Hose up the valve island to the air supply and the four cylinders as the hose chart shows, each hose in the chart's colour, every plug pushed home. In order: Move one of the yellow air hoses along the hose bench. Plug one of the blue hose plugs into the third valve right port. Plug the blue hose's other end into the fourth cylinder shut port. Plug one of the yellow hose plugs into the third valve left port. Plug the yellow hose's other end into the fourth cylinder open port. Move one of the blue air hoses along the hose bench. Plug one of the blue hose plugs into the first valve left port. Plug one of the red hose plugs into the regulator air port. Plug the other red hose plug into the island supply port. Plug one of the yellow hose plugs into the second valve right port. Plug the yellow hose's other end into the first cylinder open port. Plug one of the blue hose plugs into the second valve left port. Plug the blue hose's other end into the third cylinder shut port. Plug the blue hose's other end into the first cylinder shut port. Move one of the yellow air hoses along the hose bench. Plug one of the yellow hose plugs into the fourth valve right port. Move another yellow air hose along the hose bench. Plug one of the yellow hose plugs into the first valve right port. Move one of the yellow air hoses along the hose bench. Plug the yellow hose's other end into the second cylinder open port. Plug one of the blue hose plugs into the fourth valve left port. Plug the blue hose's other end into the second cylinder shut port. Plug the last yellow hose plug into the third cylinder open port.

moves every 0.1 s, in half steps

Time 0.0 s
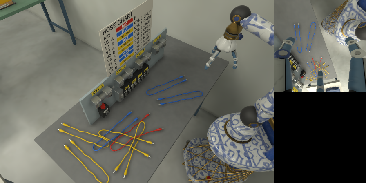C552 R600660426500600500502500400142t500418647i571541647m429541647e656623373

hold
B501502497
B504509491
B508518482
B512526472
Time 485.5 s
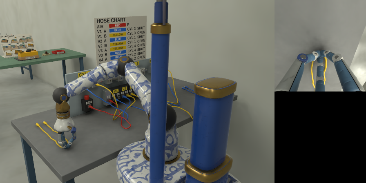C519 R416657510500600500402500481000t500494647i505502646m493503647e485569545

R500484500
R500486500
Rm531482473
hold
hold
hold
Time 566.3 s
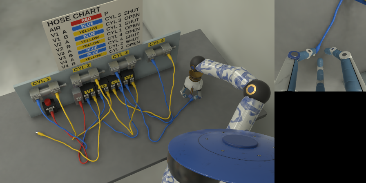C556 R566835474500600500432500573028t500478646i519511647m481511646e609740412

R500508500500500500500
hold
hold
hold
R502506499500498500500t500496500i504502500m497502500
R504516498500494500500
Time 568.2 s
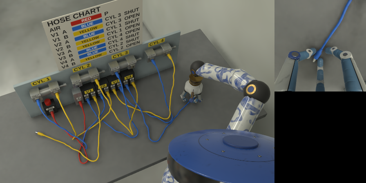C556 R567842474500600500428500570028t500479647i520512647m481511647e610744414

Rt500505500m504498500
Rt500505500i496497500m504497500
Rt500501500i495497500m504497500
R500510500m500499500
R500512500i495497500m499500500
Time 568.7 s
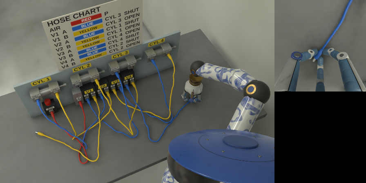C556 R567842474500600500428500570018t500483647i514508647m485509647e610744414

R500514500i495497500
R500516500t500505498i495497497m507496497
Rt500515493i484490489m518490490
R500518500t500523487i475485480m527484481
Rt500523487i475484479m525484480
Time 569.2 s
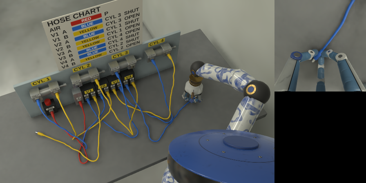C556 R568842473501600500429501570007t500485645i507507644m494507643e610744415

R497514504i478484481m519485484
hold
hold
R497512504e496498502
R497504504
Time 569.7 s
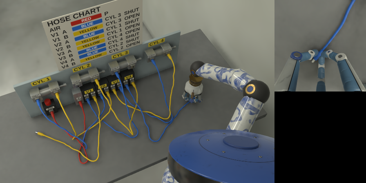C556 R568842473501600499428501570006t500485645i507507644m495507642e609743415

R497496504
R498486501
R500476500t500520489i481486484m516487487
R500472500t500516492i486489489m511489492
R500470500
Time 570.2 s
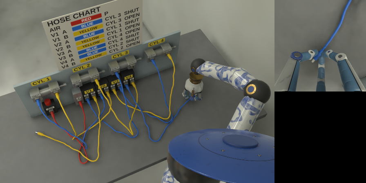C556 R567838474500600500428500570006t500485645i507507644m495507642e609741413

R500470500
R500476500
R500486500
hold
hold
hold
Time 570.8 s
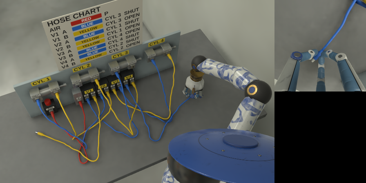C556 R567833473500600500429500570006t500484646i507507644m495507642e609739411

R499492498
R498480496500496500500
R497464490500486500500
R494448485500476500500
R489432479500464500500
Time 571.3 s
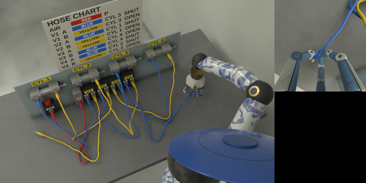C556 R566825472500600500422500563006t500484646i507507644m495507642e609736408

R483418477500452500500t500519489i483488487m514488489
R476410477500442500500t500522488i481486485m516487487
R468408479498436501500t500524486i478485482m519486484
R462408484497434499500
R459412488499436498500m518485484
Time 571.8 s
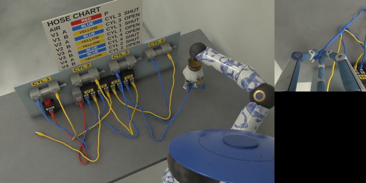C556 R559801466500600501401500513006t500485645i506507644m495507642e609730402

R463422490500444500500
R469438494498456501500
R478456496498468501500
R486474499498480501500
R495488498t500521488i482486485m516486487
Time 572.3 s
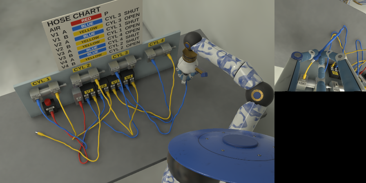C556 R552786464499600500403500476006t500485645i506507644m495507642e606730403

R497496499499498498500t500516492i487489491m511489492
Rt500516491
Rt500517491
Ri486488490
hold
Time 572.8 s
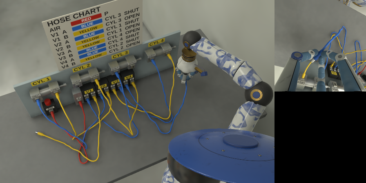C556 R552785464500600500403500475006t500485646i507507644m495507643e605730403

B500502501
B502509506
B503520512
B505530519
B506538524
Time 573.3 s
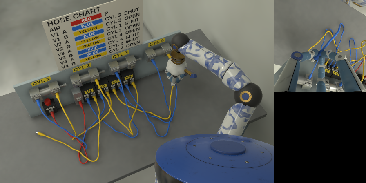C556 R536785460500600500404500471006t500485646i506507644m495507643e595730402

B507547529
B508553533
B508556535
B508559536
B508560536
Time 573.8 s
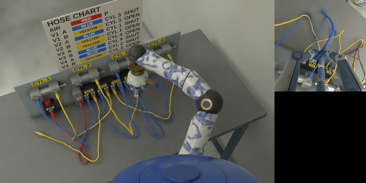C556 R493785445500600500409500459006t500485646i507507644m495507643e560730395

B508557535
R503500501 B508553533
B507548530
B506541525
B505532520
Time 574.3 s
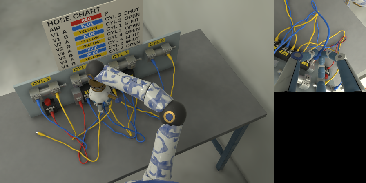C556 R457785426500600500414501449006t500485646i507507644m495507643e527730384

B504522514
B502511507
hold
hold
hold
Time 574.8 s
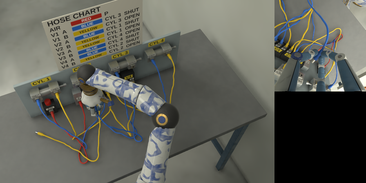C556 R451786423500600500415500447006t500485646i506507644m495507643e520730381

hold
hold
hold
hold
hold
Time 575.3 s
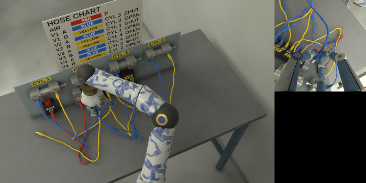C556 R451786423500600500415500447006t500485646i506507644m495507643e520730381

hold
hold
hold
R495500507
R486502517503502501500
R476506531505502502500
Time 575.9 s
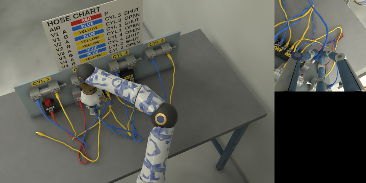C556 R450786425500600501415500448006t500485646i506506644m495507643e519730382

R466508543506502503500
R456514558507504505500t500518489i484488487m512488490
R448516569510506506500t500521488i482487485m515487488
R450518568509504504500t500523486i479486482m517485485
R456522562509504504500t500523486i479485481m518484484
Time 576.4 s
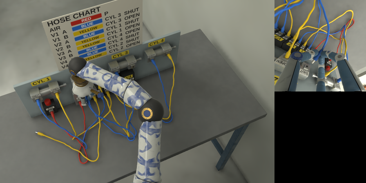C556 R438790441497600507413501451005t500485645i506506644m495507643e507737391

R464526551
R473524539506502503500i479485482
R484522529
R492518518
R495512512t500521488i482487485m516486487
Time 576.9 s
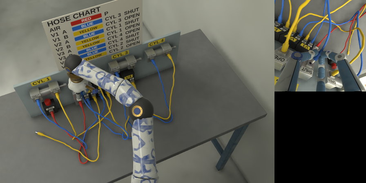C556 R432796451495599510412501452005t500485645i506506644m495507643e499743396

R498508508t500517491i487490490m511489491
R497504504
hold
hold
hold
hold
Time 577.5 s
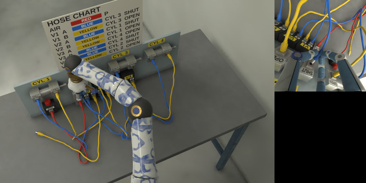C556 R431797452495599511412501452005t500485645i506506644m494508643e499744397

hold
hold
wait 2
R500498504
R499498512
R496502514
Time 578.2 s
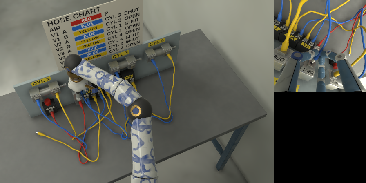C556 R431797453495599511412501452005t500485645i506506644m494508643e498744397

R494504510
R493506508
R495506507i486489489
R497504506
R497500506
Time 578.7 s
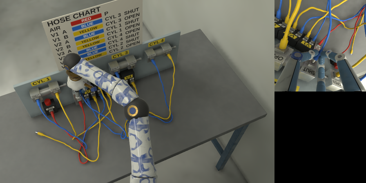C556 R430798456495599511412501452005t500486645i506506644m495508643e495746398

R497498504
R497494504503500501500t500518490i485488488m513488490
R497492504t500520488i482487485m515487487
R498490505503500501500t500522487i480486483m517485485
R497490506503500501500t500523486i479485481m519485483
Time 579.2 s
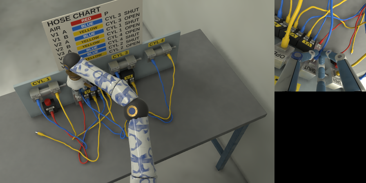C556 R429797456495599512412501452005t500486645i506506644m495508643e495746398

R497490506504500503500
Rm518484483
hold
hold
R498496501505500502500
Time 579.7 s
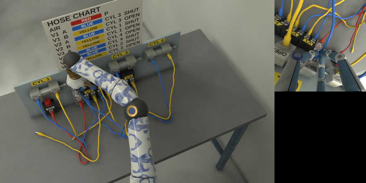C556 R429796457494599513412501452005t500487645i506506644m495508643e495746398

R499496503512500505500
R498496505514500506500
R497496506513500507500
R494498510
R492498515504500503500
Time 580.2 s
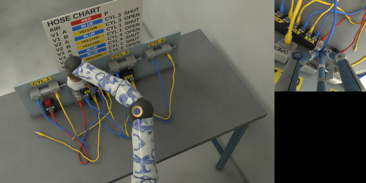C556 R429796458490597522412502452005t500487644i507506644m497509642e500743396

R491500516
R492500515
hold
Rt500520488i476484480m516484485
R499502503t500518489i475485479
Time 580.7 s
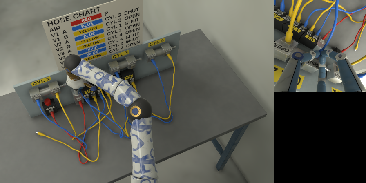C556 R428795459490597522412502453003t500490643i509506645m499508641e498744397

R503502496
R502504495
R501502497i476484480
R501502497500500500500
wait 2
R500500500t500514493i481488486m512489490
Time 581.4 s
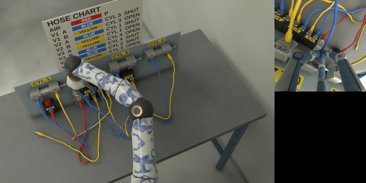C556 R428796459490597523412502453003t500490643i508506645m498508641e500743396

Rt500505498i493496496m504496497
R502498499t500499500i501500500m499500500
R501496497t500498500i501501500m499501500
R502492495t500498500i502501500m499501500
R502484492t500497500m498501500
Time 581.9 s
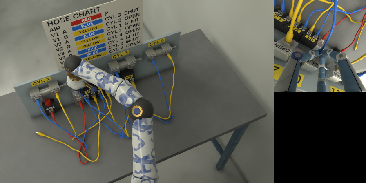C556 R429794458490597523412502453007t500488643i510507646m496509642e500743396

R506478490t500493501i507504500m492503502
R507474487t500489502i510505500m486504503
R506474486t500491502i510505501m486504503
R506476486t500494502m490502503
R505480488t500497501m494501502
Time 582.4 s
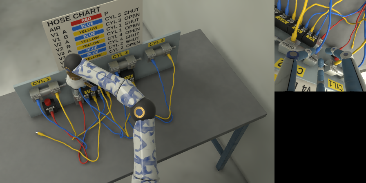C556 R430787454490597523412502453032t500476646i521513646m480513646e501739393

R505488493
R503496496t500499500i501500500
Rm499500500
hold
Rm499500500
R499500498
R500498491497504499500
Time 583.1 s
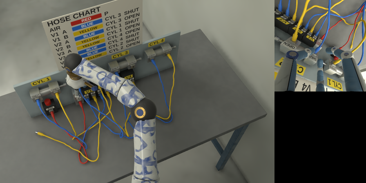C556 R431787453490597523412502453035t500475646i522513646m478513646e502738392

R501498481494510501500
R503498467488520499500
R506498452486528499500
R504498436480534497500
R506498426478538496500
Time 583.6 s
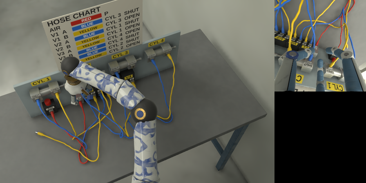C556 R432786440495599512403498476035t500475646i522513646m478513646e502735390

R504498432479538495500
R505498445481532494500
R504500461486522496500
R503500476492514498500
R502498487
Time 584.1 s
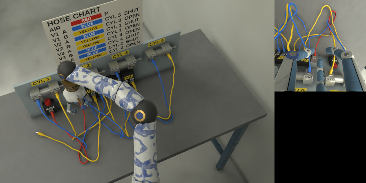C556 R433786429500600501400500498035t500475646i522513646m478513646e502732387

R500500496497502499500
hold
R500500500
B500500501
B500500511
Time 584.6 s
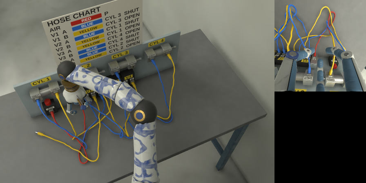C556 R432786428500600500400500498035t500475646i522513646m478513646e502732387

B500500528
B500500543
B500500554
B500500558
B500500553
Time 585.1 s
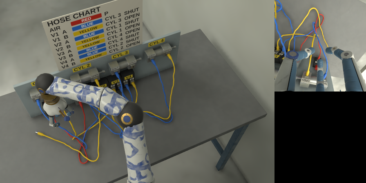C556 R413786412500600500402500480035t500475646i522513646m478513646e490732384

B500500541
B500500525
hold
hold
hold
hold
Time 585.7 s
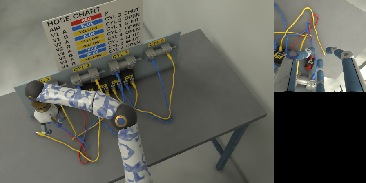C556 R407786406500600500403500474035t500475646i522513646m478513646e485732382

R492508498500502500500
R482518496500504500500
R468530492500506500500
R456544490500510500500
R441560487500514500500
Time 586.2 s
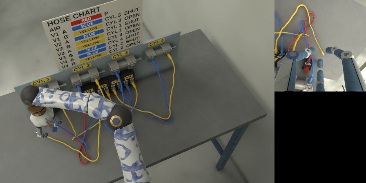C556 R401793404500600500402500479035t500475646i522513646m478513646e479735384

R429570486500516500500
R425578488501516502500
R429584495501514502500
R442584506501512502500
R453580518501508502500
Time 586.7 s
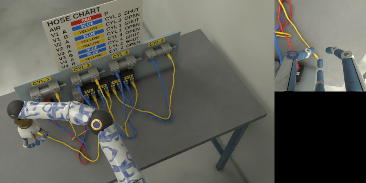C556 R382814402501600499400501493035t500475646i522513646m478513646e461748386

R467574531501504502500
R476570540501502502500
R487558548
R494544553
R502532554
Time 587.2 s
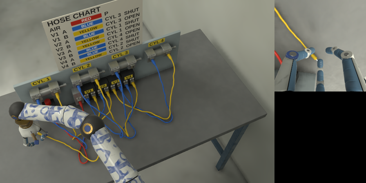C556 R377832413501600499400501495035t500475646i522513646m478513646e453762388

R503522553
R504514546
R504510537
R504506525
R501502515
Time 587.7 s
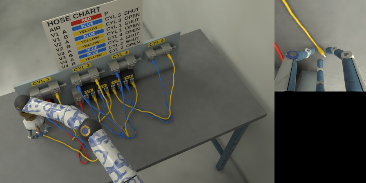C556 R378836424501600499400501495035t500475646i522513646m478513646e450769389

hold
R501500502
hold
R500500500
R500502500
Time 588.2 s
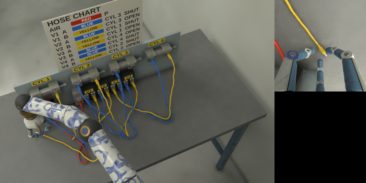C556 R378836425500600500400500495035t500475646i522513646m478513646e450769389

R501510502500494500500
R501518502500490500500
R499526503500488500500
R499530503501490502500
R500524500501494502500
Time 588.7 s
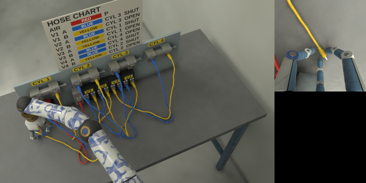C556 R378841426500600500401500487035t500475646i522513646m478513646e450772390

R502516499
R500512500
Rt500499501i501500501
Rm500500501
hold
Rt500501501i499499501m501499501
R500510500t500504500i497498500m504498500
